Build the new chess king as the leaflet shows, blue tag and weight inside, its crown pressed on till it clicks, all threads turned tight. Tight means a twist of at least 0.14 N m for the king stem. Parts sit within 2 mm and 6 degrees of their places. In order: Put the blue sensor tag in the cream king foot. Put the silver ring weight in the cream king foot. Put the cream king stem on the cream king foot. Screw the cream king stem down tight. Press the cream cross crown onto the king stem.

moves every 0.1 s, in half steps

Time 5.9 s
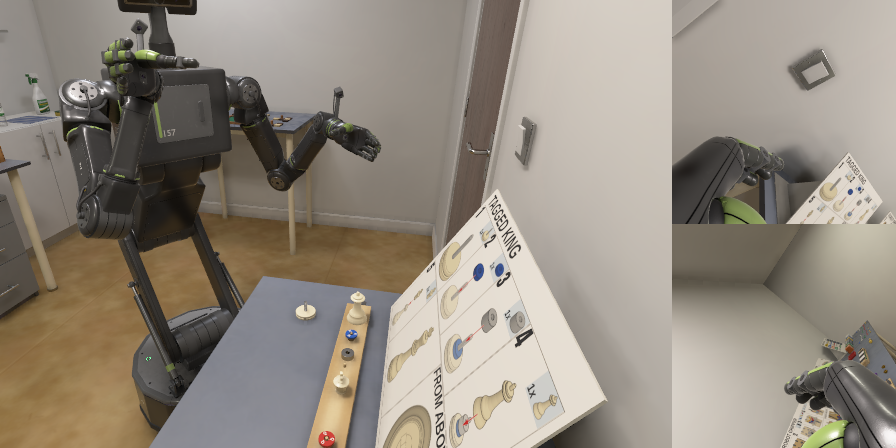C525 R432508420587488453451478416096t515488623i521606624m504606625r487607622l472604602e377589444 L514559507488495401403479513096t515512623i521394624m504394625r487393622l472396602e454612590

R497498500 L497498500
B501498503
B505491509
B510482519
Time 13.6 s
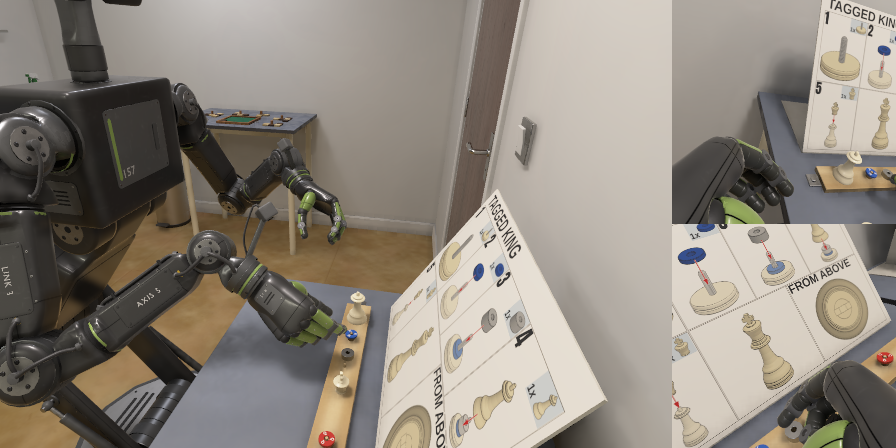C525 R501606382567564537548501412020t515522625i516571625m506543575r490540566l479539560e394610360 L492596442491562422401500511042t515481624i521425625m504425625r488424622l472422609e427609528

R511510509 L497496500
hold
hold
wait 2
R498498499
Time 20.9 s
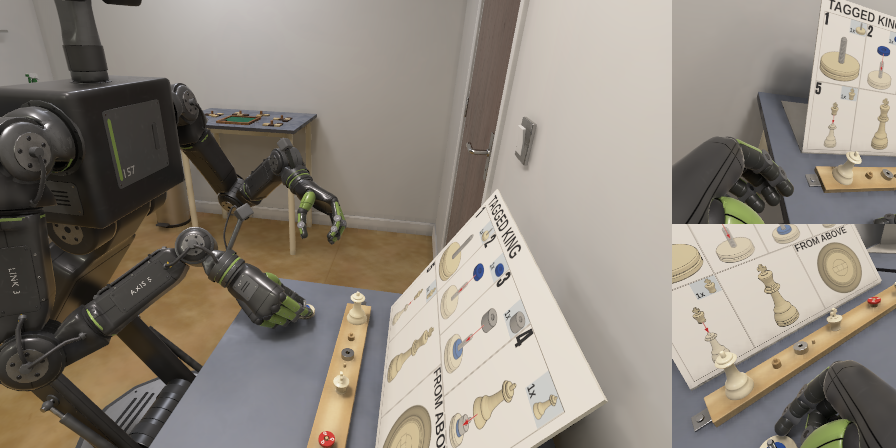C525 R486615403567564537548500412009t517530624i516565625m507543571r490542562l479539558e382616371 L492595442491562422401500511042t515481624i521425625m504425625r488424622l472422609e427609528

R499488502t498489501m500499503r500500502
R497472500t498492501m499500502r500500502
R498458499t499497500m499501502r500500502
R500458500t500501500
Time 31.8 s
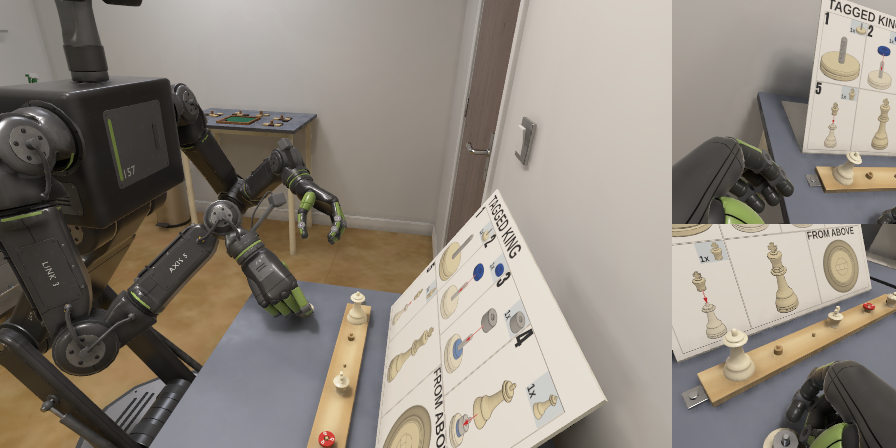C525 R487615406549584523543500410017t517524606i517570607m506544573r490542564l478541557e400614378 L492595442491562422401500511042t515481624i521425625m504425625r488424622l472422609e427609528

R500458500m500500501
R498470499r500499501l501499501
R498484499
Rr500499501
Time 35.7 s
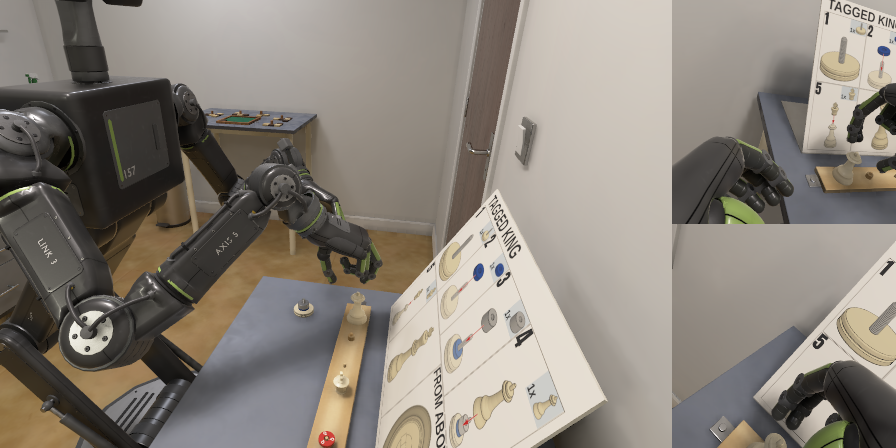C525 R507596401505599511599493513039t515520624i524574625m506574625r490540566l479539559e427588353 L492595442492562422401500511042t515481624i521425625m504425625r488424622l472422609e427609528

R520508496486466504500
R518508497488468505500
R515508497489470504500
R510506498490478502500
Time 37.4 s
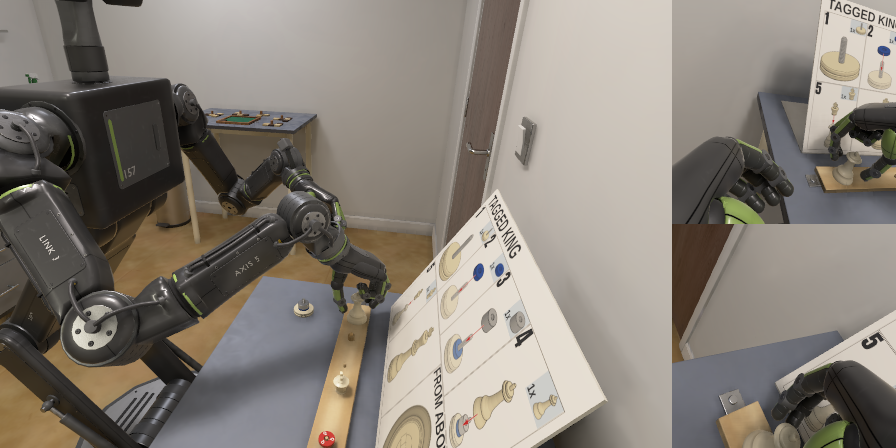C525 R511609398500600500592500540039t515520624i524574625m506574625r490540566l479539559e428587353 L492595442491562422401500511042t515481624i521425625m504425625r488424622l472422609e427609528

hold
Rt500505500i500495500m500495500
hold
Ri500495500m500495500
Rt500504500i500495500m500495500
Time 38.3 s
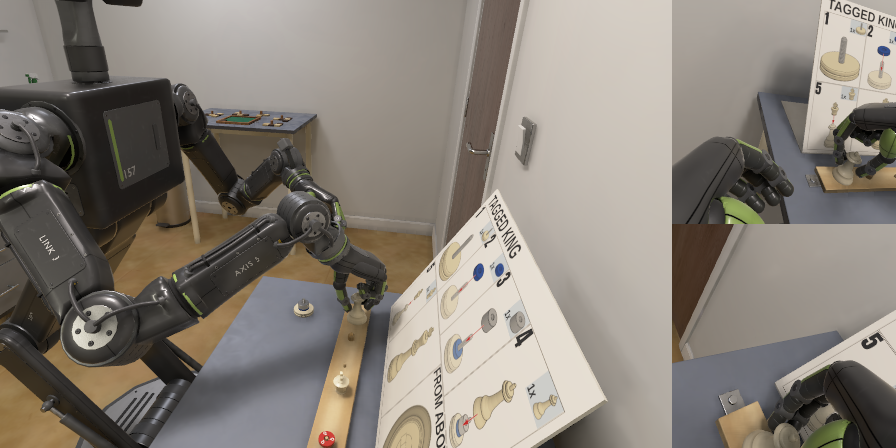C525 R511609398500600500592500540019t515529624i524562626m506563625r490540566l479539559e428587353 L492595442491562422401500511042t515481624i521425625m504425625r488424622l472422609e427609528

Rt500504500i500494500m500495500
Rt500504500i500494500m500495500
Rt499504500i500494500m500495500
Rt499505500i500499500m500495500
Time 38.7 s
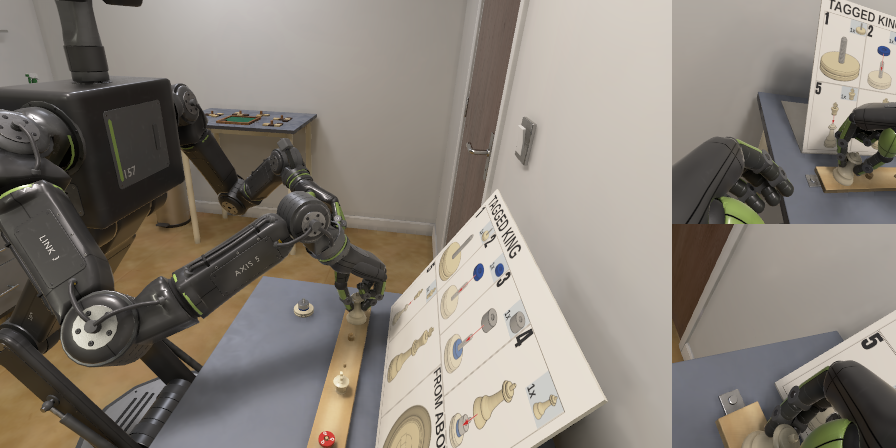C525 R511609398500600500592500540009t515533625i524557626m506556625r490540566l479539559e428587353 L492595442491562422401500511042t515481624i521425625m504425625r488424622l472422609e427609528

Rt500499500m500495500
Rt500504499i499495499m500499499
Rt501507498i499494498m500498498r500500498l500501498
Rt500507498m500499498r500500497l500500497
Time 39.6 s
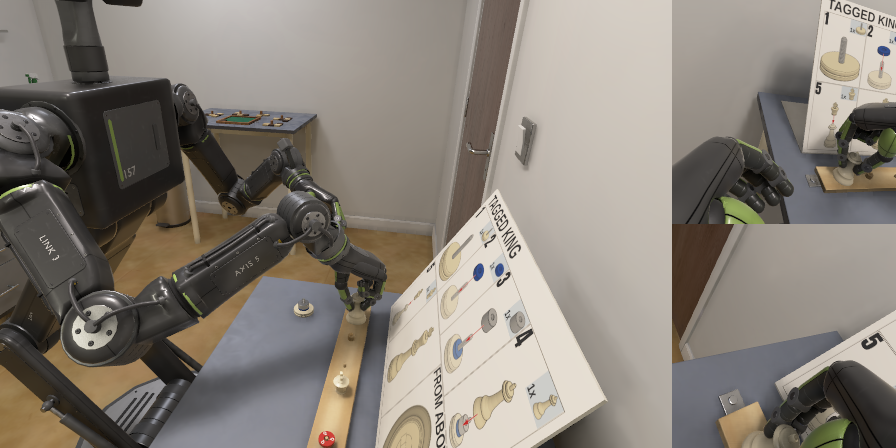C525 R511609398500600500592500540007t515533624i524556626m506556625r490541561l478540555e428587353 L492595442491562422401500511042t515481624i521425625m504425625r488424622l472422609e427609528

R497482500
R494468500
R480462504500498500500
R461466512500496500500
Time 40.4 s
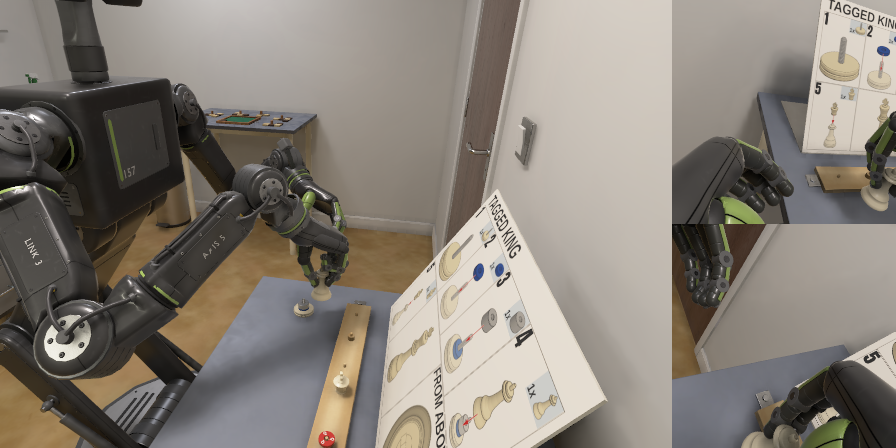C525 R493599403501600500589499546007t515533624i524555626m506555625r490541561l478540555e423587348 L492595442491562422401500511042t515481624i521425625m504425625r488424622l472422609e427609528

R440508517502494501500l500500499
R458506512r499500498
R479504506l501501499
hold
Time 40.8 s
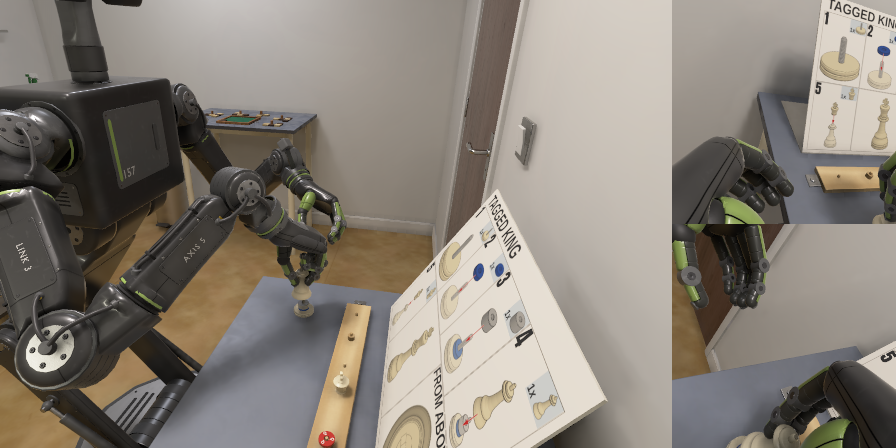C525 R486601405500600500588499547007t515533624i524555626m507555625r490542559l478541553e418589346 L492595442491562422401500511042t515481624i521425625m504425625r488424622l472422609e427609528

hold
R499498502500498500500
hold
hold
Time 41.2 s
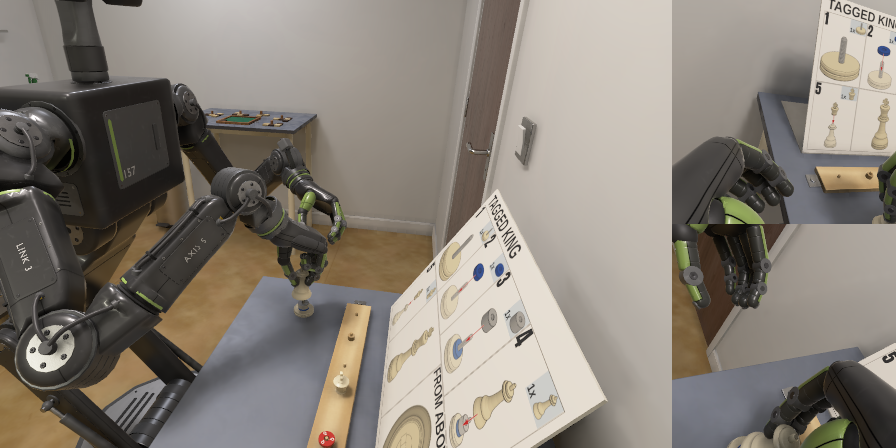C525 R486601405500600500588500548007t515533624i524555626m507555625r490542559l479541553e418589346 L492595442491562422401500511042t515481624i521425625m504425625r488424622l472422609e427609528

R499506502500500497500
R500514503500500494500
R500518503500500494500
R499516502500500494500
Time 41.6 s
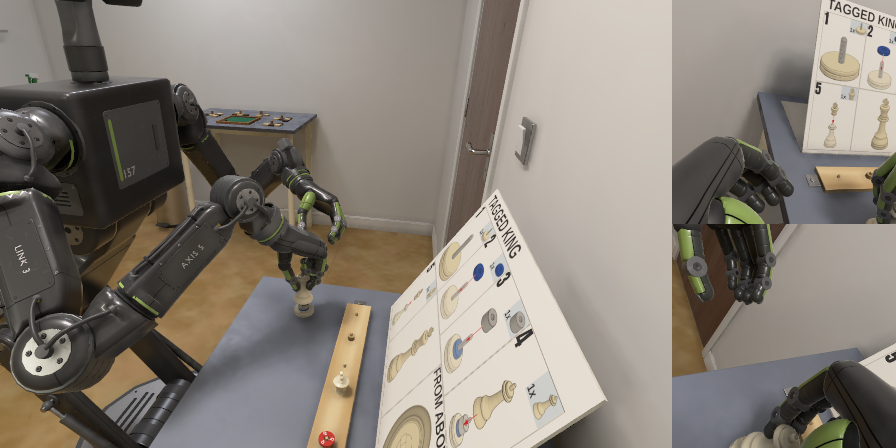C525 R486604406503600500588497548007t515533624i524555626m507555625r490542559l479541553e416591346 L492595442491562422401500511042t515481624i521425625m504425625r488424622l472422609e427609528

R497510500
hold
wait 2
R499500502
R499502502
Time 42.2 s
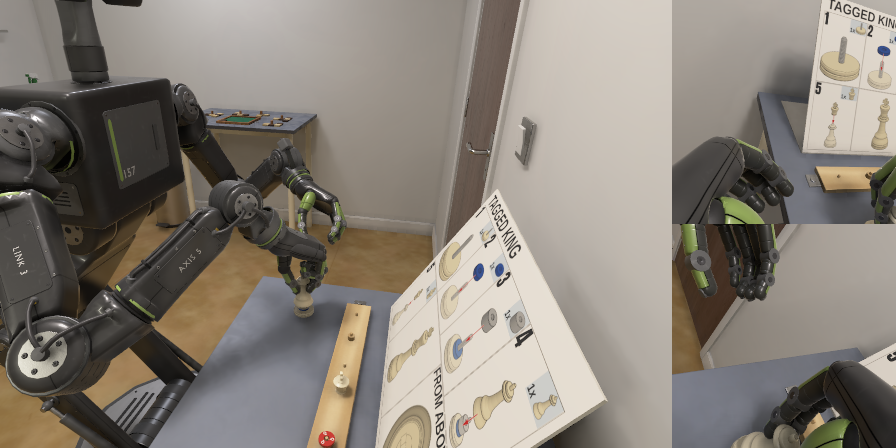C525 R486605405504600500588496548007t515533624i524555626m507555625r490542559l479541553e415592346 L492595442491562422401500511042t515481624i521425625m504425625r488424622l472422609e427609528

R499506502
R499508502
R499508502
R497506500
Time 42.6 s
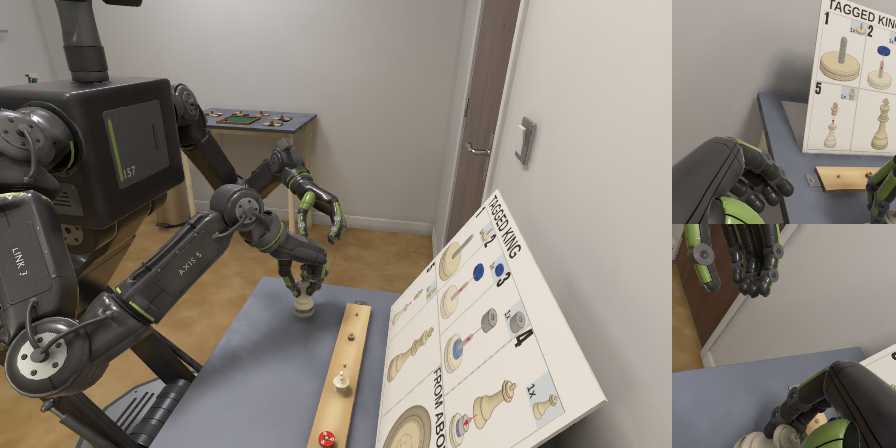C525 R486607406504600500588496548007t515533624i524555626m507555625r490542559l479541553e414592346 L492595442491562422401500511042t515481624i521425625m504425625r488424622l472422609e427609528

R497506500
R498506499
R500506500
hold
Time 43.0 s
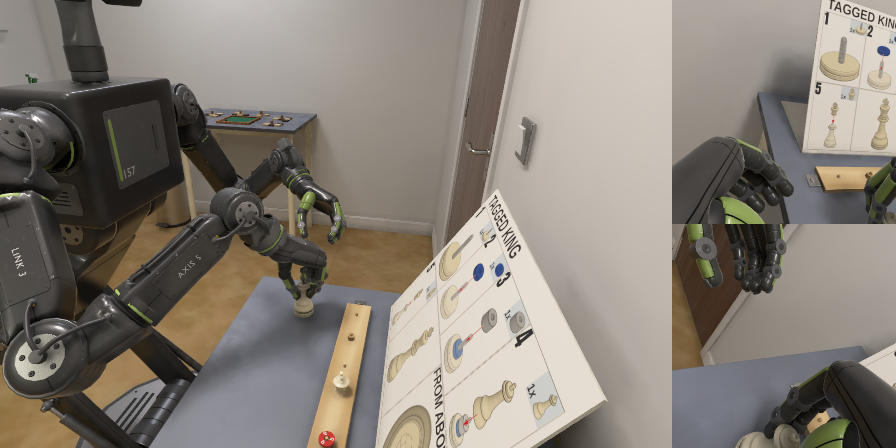C525 R486608406505600500588496548007t515533624i524555626m507555625r490542559l479541553e413593346 L492595442491562422401500511042t515481624i521425625m504425625r488424622l472422609e427609528

R497498500
hold
hold
hold
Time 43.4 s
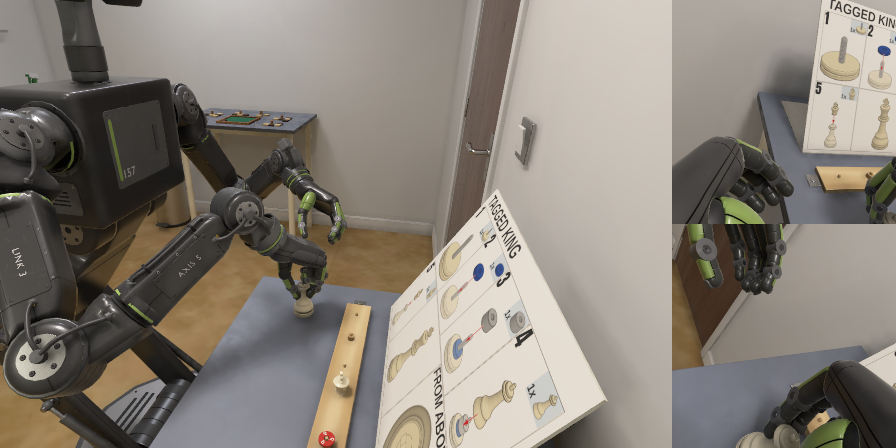C525 R486608406504600500588496548007t515533624i524555626m507555625r490542559l479541553e414593346 L492595442491562422401500511042t515481624i521425625m504425625r488424622l472422609e427609528

hold
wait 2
R500504500500500506500t501509498l500500499
R500506500499502510500t502512497i498494498m499496498r500501499
R500508500499516507500t502513496r500501498l500500498
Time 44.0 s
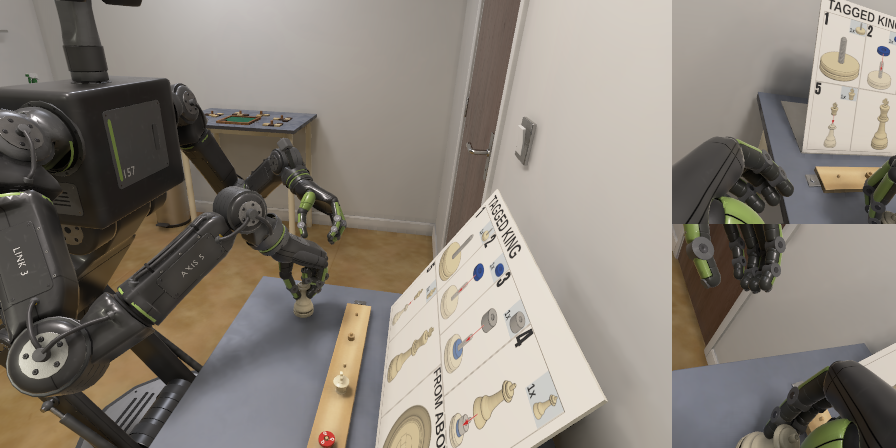C525 R486608406501600500588499547006t515533624i524555626m506555625r490542558l478541553e415592347 L492595442492562422401500511042t515481624i521425625m504425625r488424622l472422609e427609528

R498508499500532503500
R498506499500540503500i499493498
R498506499500540503500r500501499
R498506499499540502500
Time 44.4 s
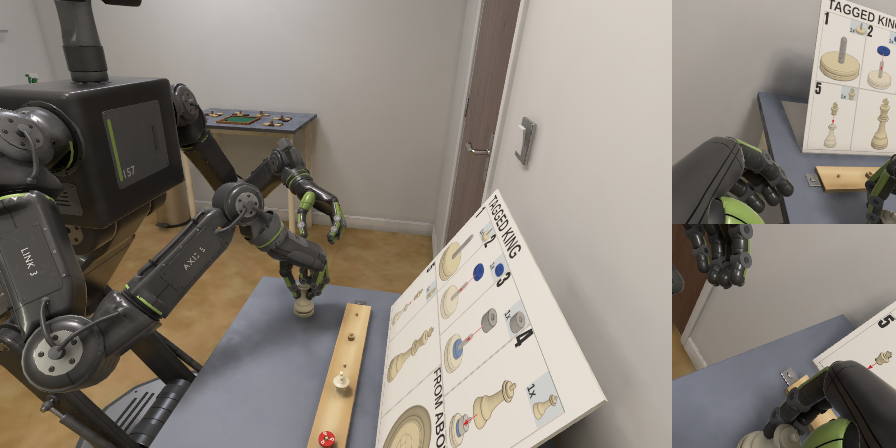C525 R487608406500600501597500524006t515534624i525555626m506555625r490543556l478541551e416595350 L492595442491562422401500511042t515481624i521425625m504425625r488424622l472422609e427609528

R498506499500542500500
R497506497500542500500
R497506497499540502500
R498506499499540502500
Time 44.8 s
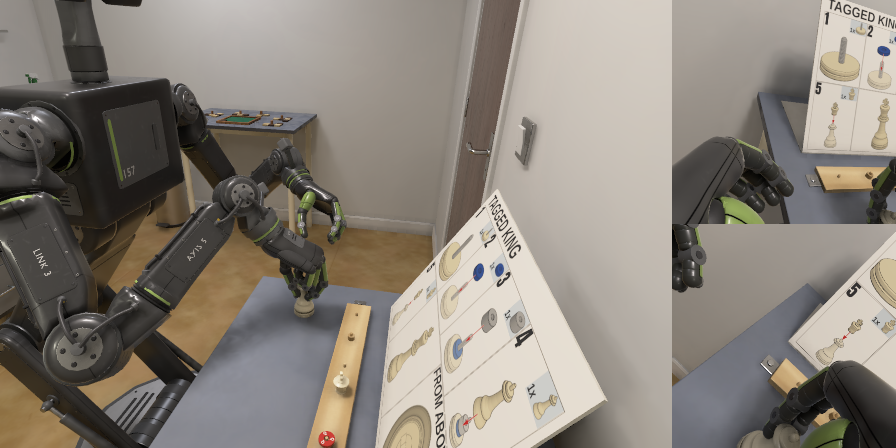C525 R487608405501600500600499494005t515534624i525555626m506555625r490543556l478541551e418598356 L492595442491562422401500511042t515481624i521425625m504425625r488424622l472422609e427609528

R497506497500540503500
R497506497500540503500
R497506497499542502500
R497506497499542502500
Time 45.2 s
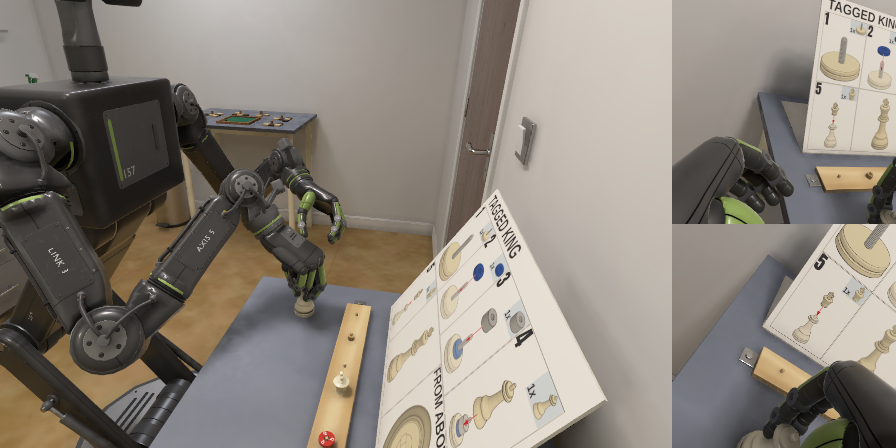C525 R487608405500600500594500466005t515534624i525555626m506555625r490543556l478541551e421600363 L492595442491562422401500511042t515481624i521425625m504425625r488424622l472422609e427609528

R497506500500538500500e520494520
R497504503502532501500e545440460
R497506500500528503500e558406432
R497506495500526503500e554404443
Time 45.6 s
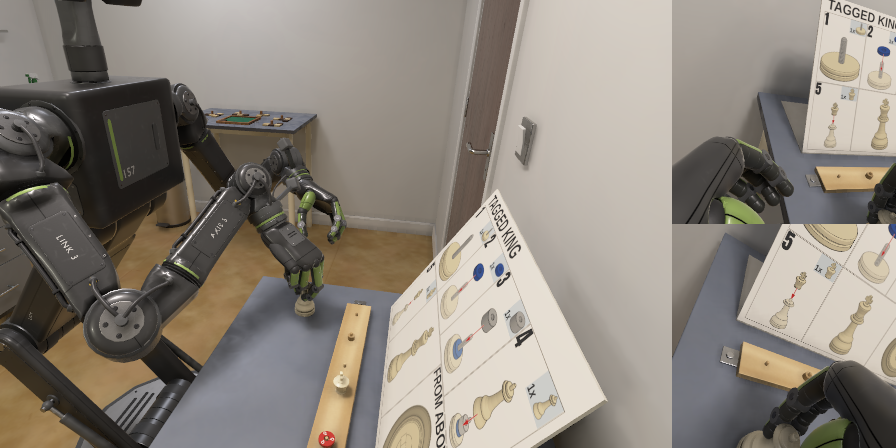C525 R487608406501600500583499444005t515534624i525555626m506555624r490543556l478541551e430589359 L492595442492562422401500511042t515481624i521425625m504425625r488424622l472422609e427609528

R495506496500530503500e552404463
R495506496500536503500t502511497m500497499e552402479
R495506496500528503500t501505499i499497499m500498500e535430490
Rt500499500i500501500m500501500
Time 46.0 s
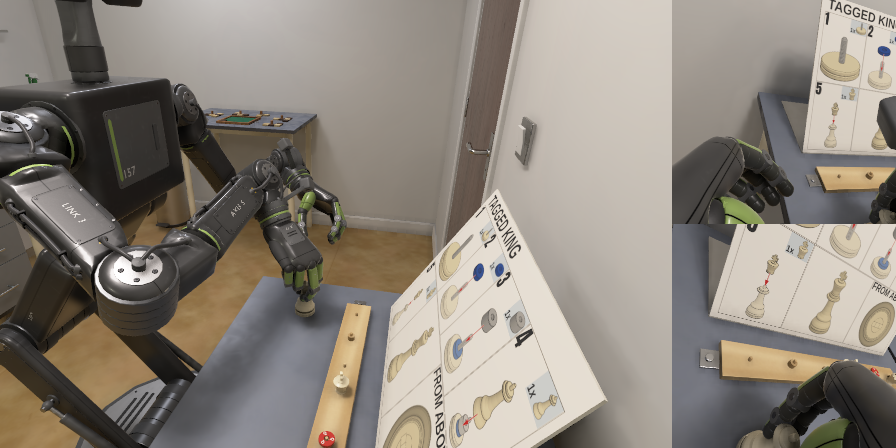C525 R487608405500600500569500427006t515534624i525555626m506555625r490543556l478541551e440571354 L492595442492562422401500511042t515481624i521425625m504425625r488424622l472422609e427609528

R497506497502504501500t500498500i500503500m500503500
Rt500496500i500505500m500505500
Rt500489500i500515500m500513501r500499502l500499502
Rt500488500i500515499r500498506l501498505
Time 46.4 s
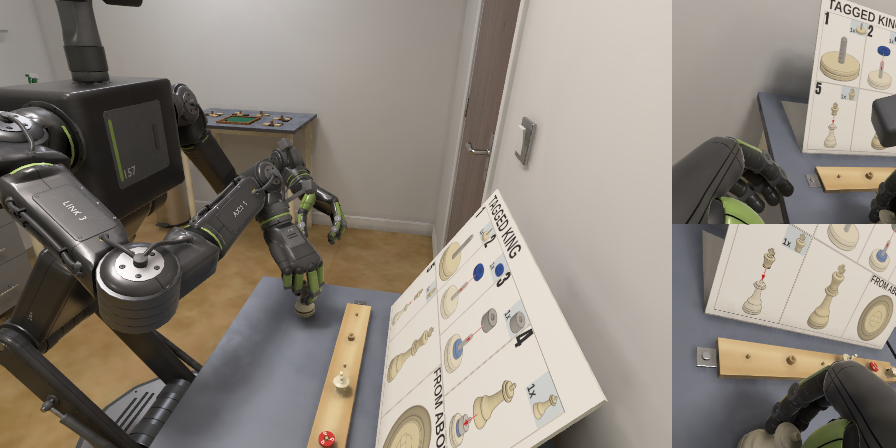C525 R487609405500600500567500426019t515528624i525562626m506561625r490543557l478541552e440570354 L492595442491562422401500511042t515481624i521425625m504425625r488424622l472422609e427609528

Rt500495500i499509499r500499504l500499504
Rt500501500i499501500m501503500r500497504l500500502
Rr500498504l500500502
Rt500499500i499501500m500503500r500499504
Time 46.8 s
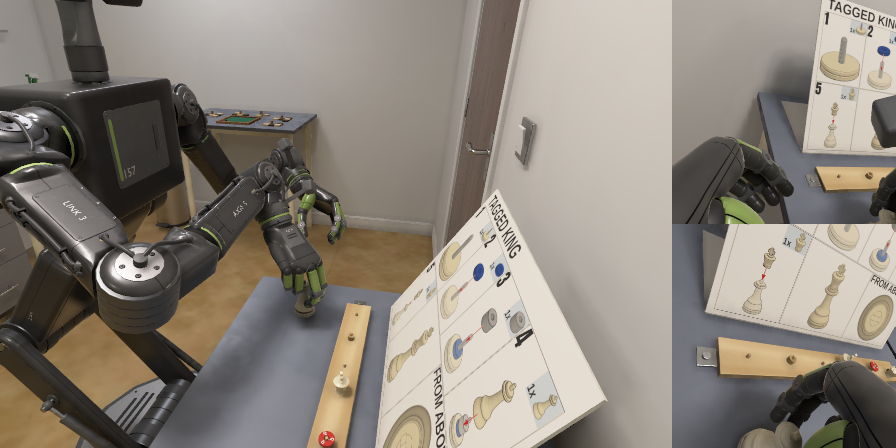C525 R486609405500600500567500426031t515523624i524570626m506569625r490539563l478540556e440570354 L492595442491562422401500511042t515481624i521425625m504425625r488424622l472422609e427609528

R496500502m500503500r500501503
R495502503i500502500l501500502e504490498
R495508503e504490498
R497512500500498500500
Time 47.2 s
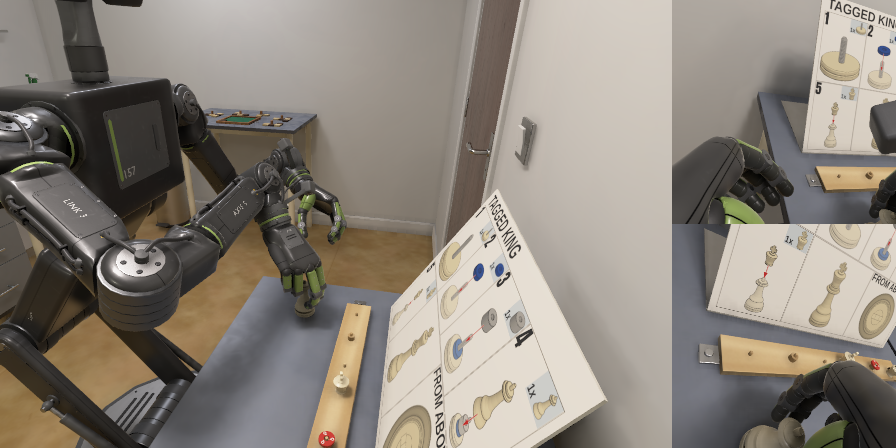C525 R486610405500600500568500426035t515522624i524572625m506572625r490540566l478539558e440569353 L492595442491562422401500511042t515481624i521425625m504425625r488424622l472422609e427609528

R498510499500466500500l500500501
R498502499500422500500
R497498497498396499500e448462416
R497496497498388499500
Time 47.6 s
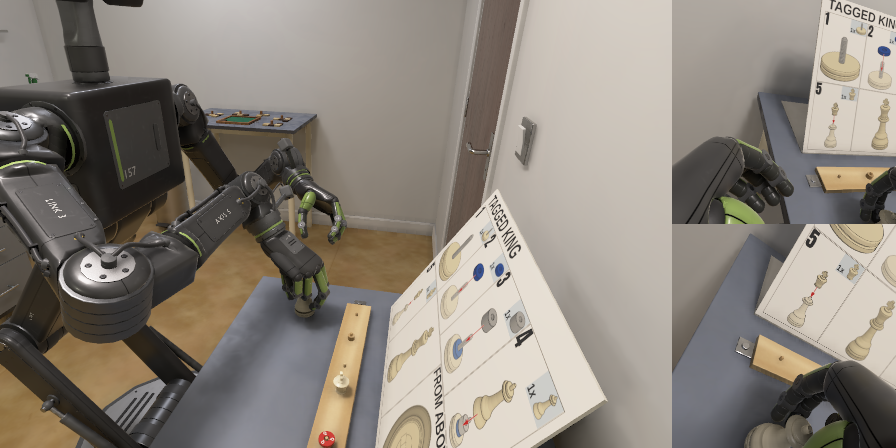C525 R486612405499600500594501465035t515522624i524572626m506572625r490540566l478539559e434565343 L492595442491562422401500511042t515481624i521425625m504425625r488424622l472422609e427609528

R497496500501388498500
R497498500501392498500e446458440
R498498499501400498500
R500496500501412498500
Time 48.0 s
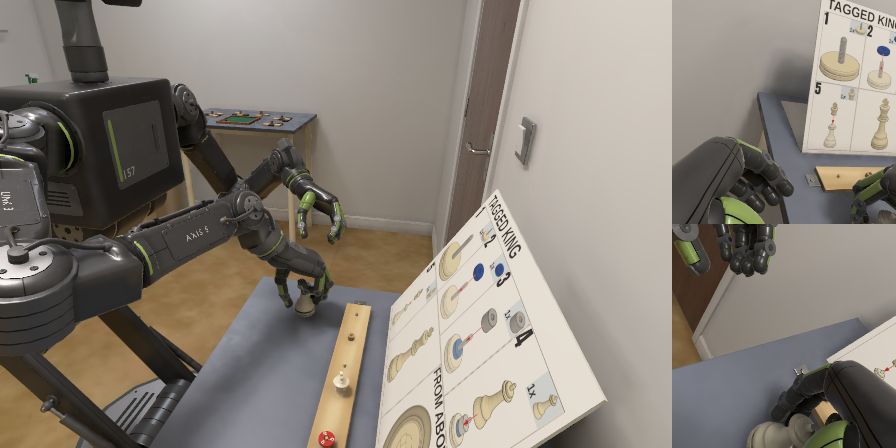C525 R486612405499600499591501542035t515522624i524572626m506572625r490540566l478539559e423557330 L492595442491562422401500511042t515481624i521425625m504425625r488424622l472422609e427609528

R500496500503422500500
R500496500502424501500
R500496500500424500500
R499496502501426498500
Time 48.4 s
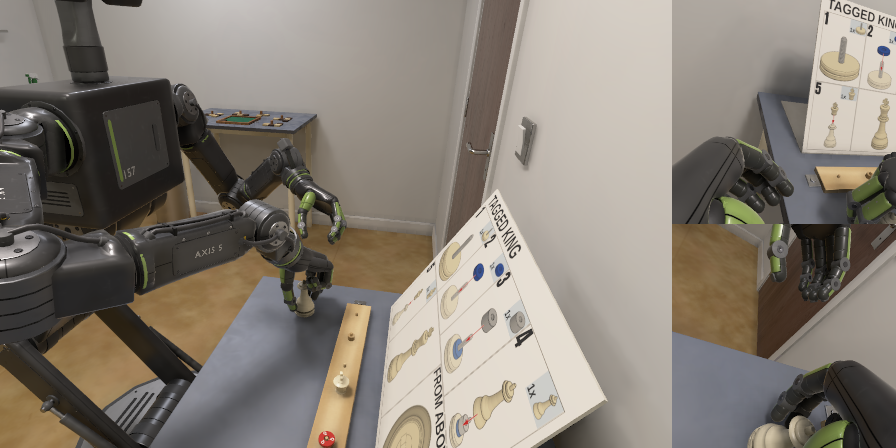C525 R486612405499600499554501584035t515522624i524572626m506572625r490540566l478539559e424553330 L492595442492562422401500511042t515481624i521425625m504425625r488424622l472422609e427609528

R499498502501420498500
R499498502501412498500e543510536
R499498502500406500500
R499496502500398500500
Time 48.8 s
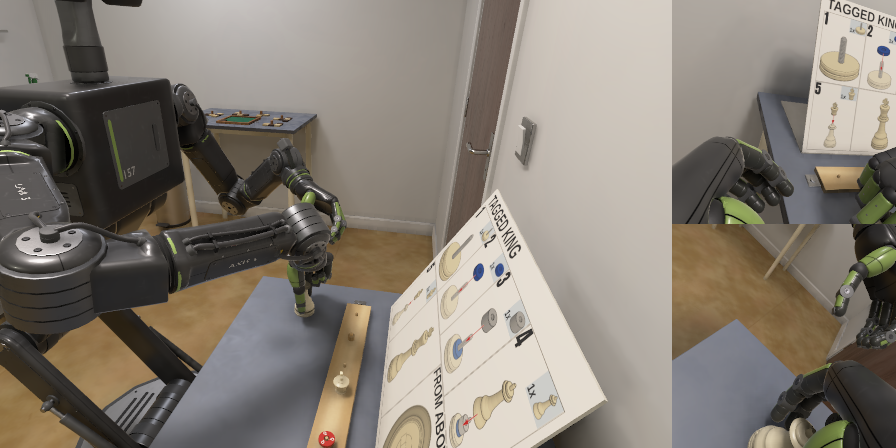C525 R486612405500600500494500600035t515522624i524572626m506572625r490540566l478539559e432555337 L492595442492562422401500511042t515481624i521425625m504425625r488424622l472422609e427609528

R497498503500390500500e570504578
R497498503500386500500
R499498502498396499500
R499498502498436499500
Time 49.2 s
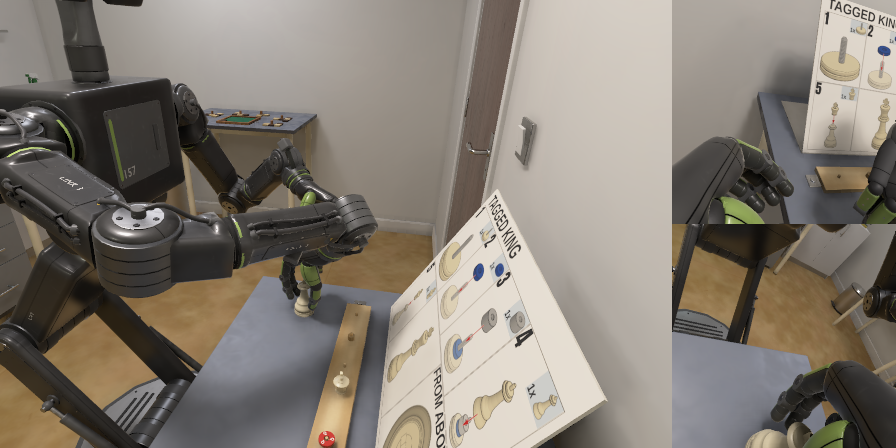C525 R486612405500600501430499572035t515522624i524572626m506572625r490540566l478539559e445555353 L492595442492562422401500511042t515481624i521425625m504425625r488424622l472422609e427609528

hold
hold
hold
hold
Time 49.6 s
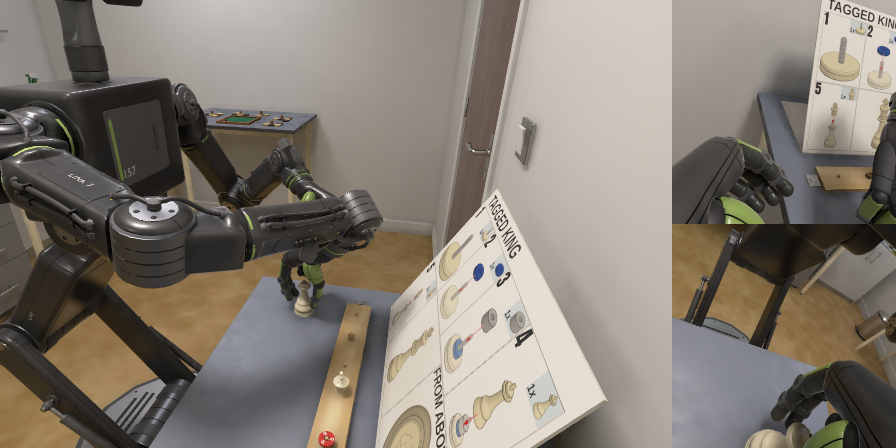C525 R486612405500600500419500558035t515522624i524572626m506572625r490540566l478539559e446555356 L492595442491562422401500511042t515481624i521425625m504425625r488424622l472422609e427609528

Rt500501500i500498500m500499500
R500496500t500505500i500494500m500495500
R506494500
R506494500t500505500i500494500m500495500
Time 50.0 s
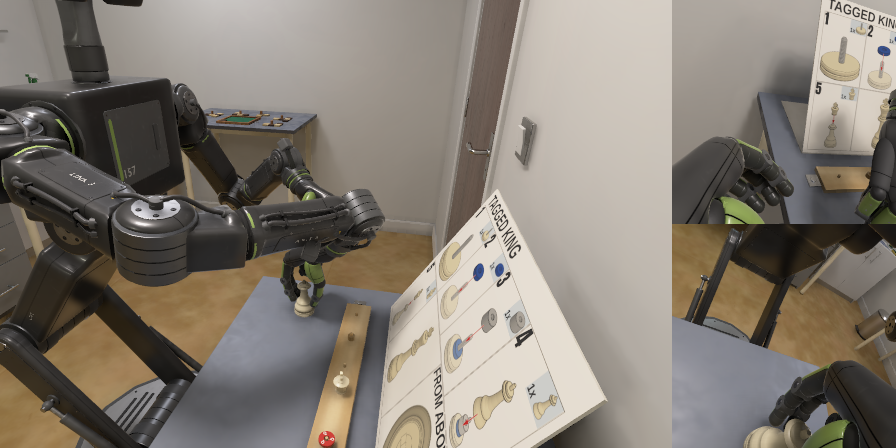C525 R487611405500600500419500558026t515526624i524567626m506567625r490540566l478539559e447555356 L492595442491562422401500511042t515481624i521425625m504425625r488424622l472422609e427609528

Rt500504500i500494500m500495500
R498502499t500504500i500494500m500495500
R498514499t500499500i500499500m500495500
R498520499500524500500t501506499i499495499m500497499
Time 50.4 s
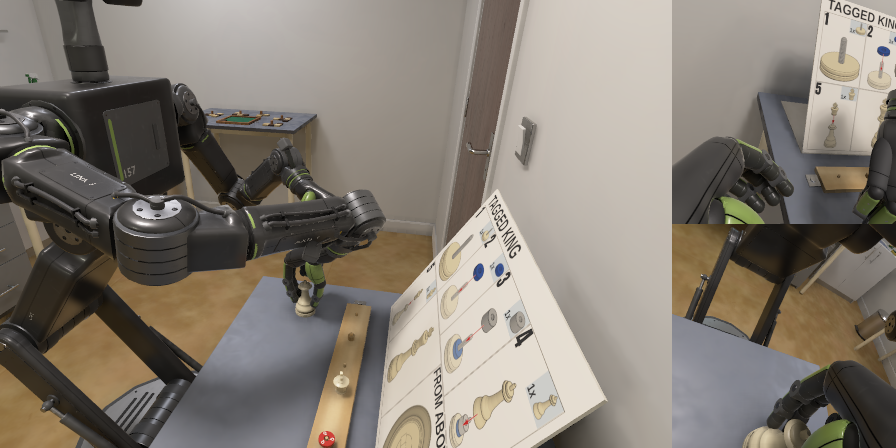C525 R487612406500600500419500558023t515526625i524564626m506564626r490540566l478539559e447555357 L492595442492562422401500511042t515481624i521425625m504425625r488424622l472422609e427609528

R498520499499562502500t502518495i498490497m500493497r500500498l501500498
R498514496500586500500t503529490i497485495m499488494r500500497
R498516496500594500500t504532489i497484495m499486494r500500497l501500497
R498516496500596500500t505530489r500500497
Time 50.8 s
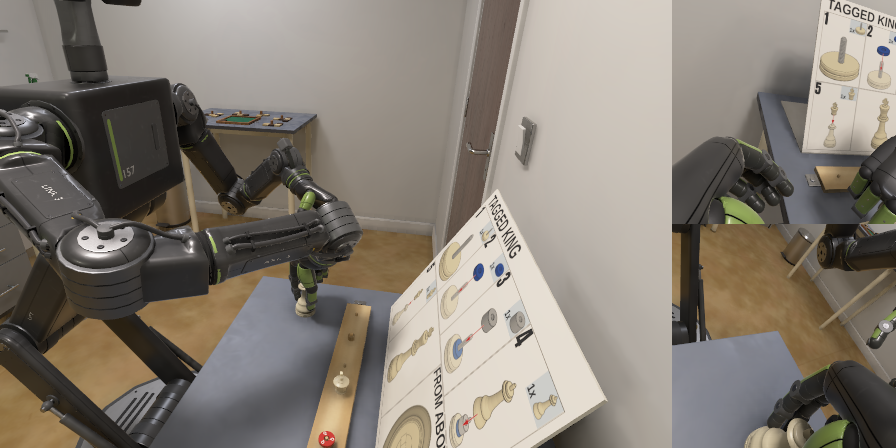C525 R487613406500600500469500595022t513527624i524564626m506565626r490540563l479540556e438558345 L492595442491562422401500511042t515481624i521425625m504425625r488424622l472422609e427609528

R498518496499596502500t505529489i497484494r500500497l500500498
R497520497499596502500r500500497l500500498
R497520497500596500500
R495520496500596500500r500501497l500501498
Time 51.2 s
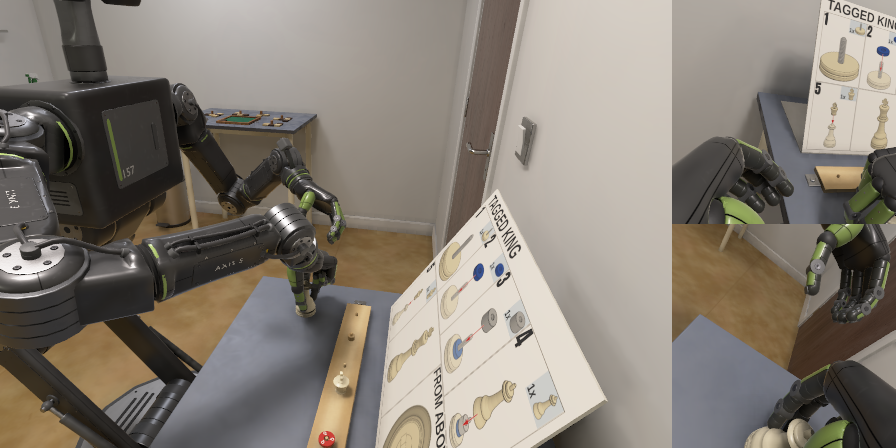C525 R487613406501600500537500593022t512527624i524563626m506565625r490540560l479540554e427558333 L492595442492562422401500511042t515481624i521425625m504425625r488424622l472422609e427609528

R495520496500596503500
R495522496500596503500r500501498l500501498
R497522497500596503500
R497520497500596503500r500501498l500501498
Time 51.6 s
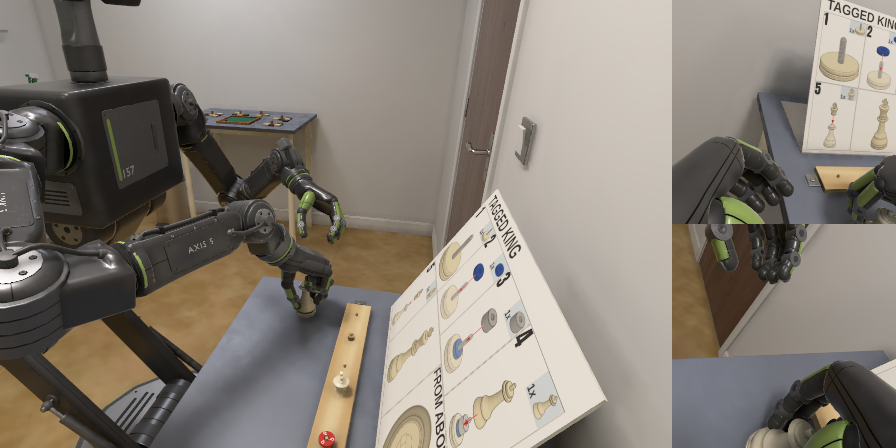C525 R487613406500600500588500548022t511527624i524563625m506565625r490541557l478541552e422559330 L492595442492562422401500511042t515481624i521425625m504425625r488424622l472422609e427609528

R497520497500596503500
R496522499500598503500
R496522499500598503500r499501499
R496520499500596503500
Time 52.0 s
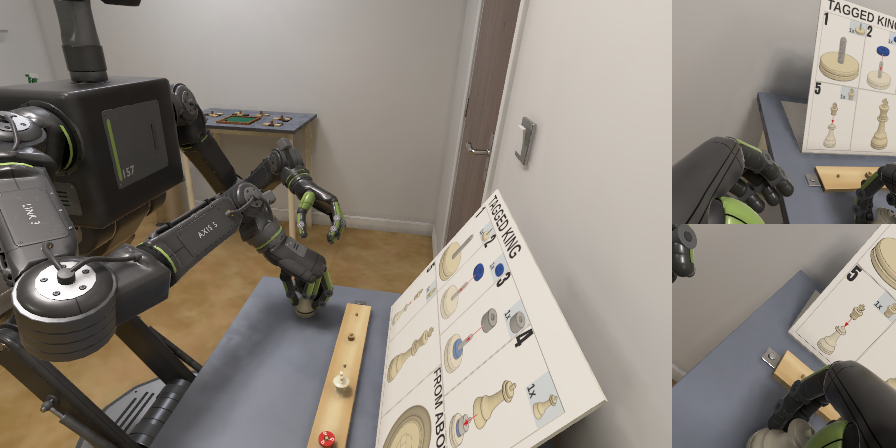C525 R488613405501600501598499480022t510527624i524562625m506565625r490542556l478542551e428567339 L492595442492562422401500511042t515481624i521425625m504425625r488424622l472422609e427609528

R496522499499596504500
R496522499499596504500
R496520499499578504500
R494520500499542504500
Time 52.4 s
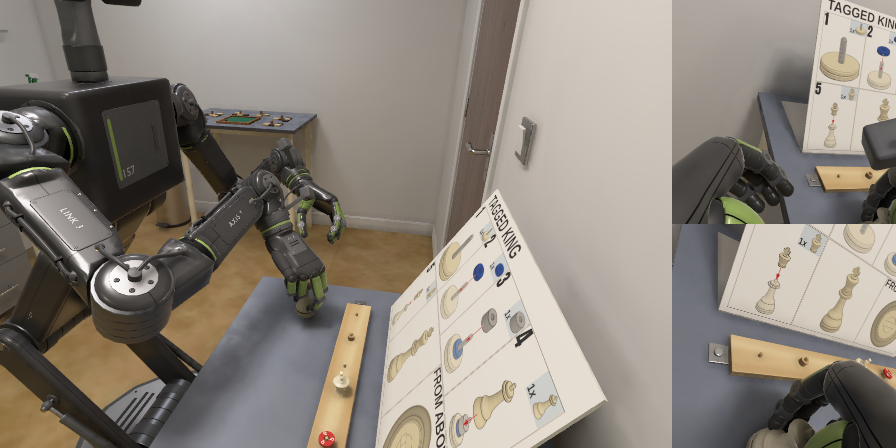C525 R488613405501600500569499428022t510527623i524562625m506565625r490543556l478542551e437575354 L492595442492562422401500511042t515481624i521425625m504425625r488424622l472422609e427609528

hold
hold
R496498499502500501500t506524493i498488496m500488495
R496496499t502509499i499495499m500495499e504488495
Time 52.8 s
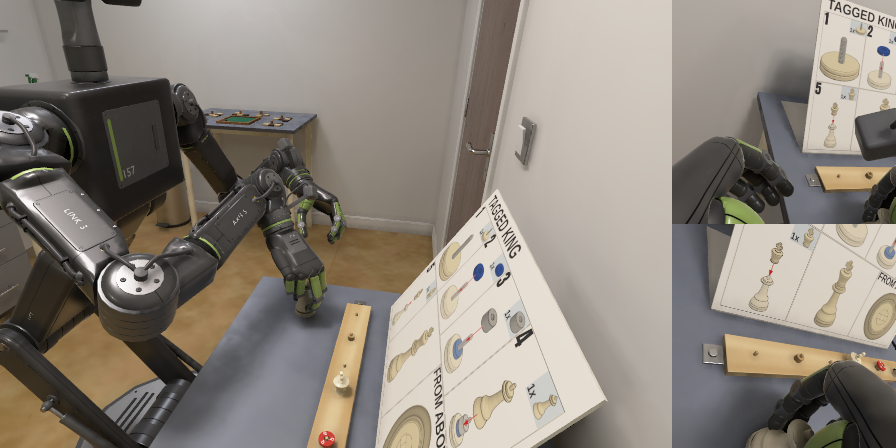C525 R487613405500600500568500426021t510527624i524563625m506565625r490543556l478542551e438576355 L492595442491562422401500511042t515481624i521425625m504425625r488424622l472422609e427609528

R496494499t499499500i500501500m500501500e506480492
R494490500500492500500t500497500i500503500m500504500e508472488
R497490500500454500500t500496500i500505500m500506500e494450455
R497494500500412500500t502494500i500509500m500507500r500498503l500499501e467444422
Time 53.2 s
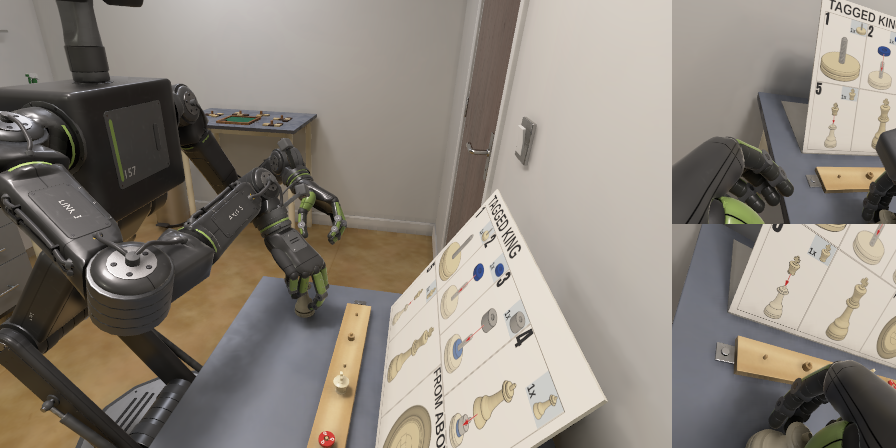C525 R487612406500600500577500437028t510524624i524566626m506568625r490543556l478542551e438569351 L492595442491561422401500511042t515481624i521425625m504425625r488424622l472422609e427609528

R497496497500390500500t504497500i500507500m500504500r500498506l501498505e442464414
R496496499500386500500r500499504l500499504
R497496500500390500500t503501501r500501505l500499503
R499498502501394498500r500500505l501498503
